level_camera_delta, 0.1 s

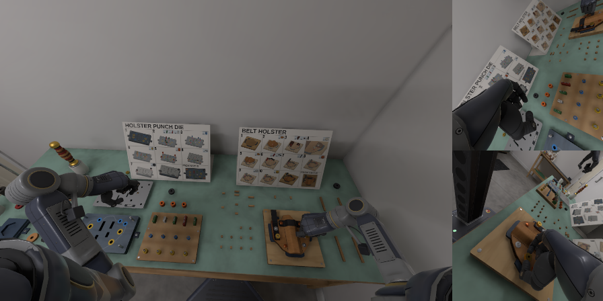R 323 737 198, 0 100 0, -100 0 -3, 7, tips 18 32 106, 18 62 108, 7 45 63, -10 43 56, -22 42 51. L -338 536 265, 0 100 0, -67 0 -74, 10, tips 17 -29 107, 18 -65 108, 6 -44 74, -10 -40 66, -22 -39 59. Base. Head 3 48. Camera 769, 0 74 67, 100 0 0

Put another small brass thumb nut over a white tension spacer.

R500499500500500500504t500497500i500503499m500500500r500500500l500500500 L500500500500500500501t500500500i500500500m500500499r500500499l500500500 B500500500 E501500
